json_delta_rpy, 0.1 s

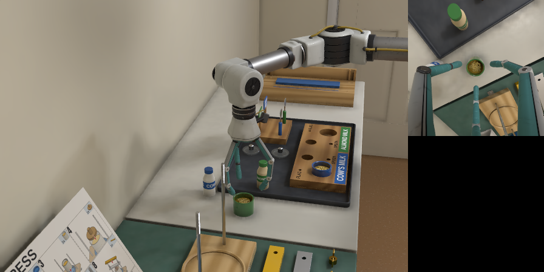R 595 77 88, -1 0 -100, -58 82 0, 79, tips 0 -46 199, 40 23 199, -40 23 200. Base. Camera 229 1260 836, 34 -83 -44, -93 -36 -3

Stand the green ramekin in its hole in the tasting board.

{"arm": {"position": {"x": 0.0, "y": 0.0, "z": -0.8}, "grip": 0.46}}
